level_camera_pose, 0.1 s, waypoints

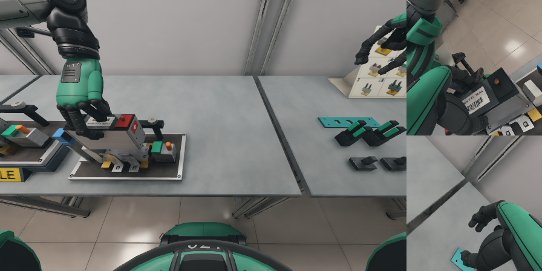R 439 162 360, 1 100 -1, -18 1 98, 42, tips 15 18 124, 24 76 126, 6 75 125, -10 40 66, -22 39 59. L -247 242 226, 3 100 1, 2 -1 100, 45, tips 16 -17 124, 24 -78 125, 7 -78 125, -10 -43 56, -22 -42 51. Base. Head 0 45. Camera 435, 0 79 61, 100 0 0
R610540340501600499482501598042t500500500i500500500m500500500r500500500l500500500 L438561306503600501502499600045t500500500i500500500m500500500r500500500l500500500 B500500500 E500500

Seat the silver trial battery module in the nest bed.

R610541340501600499483501599043i500501500m500501500r500501500l501500500 L438563306504600501503499600031t503458484i498522495m499521493l501502501 B500500499 E502499
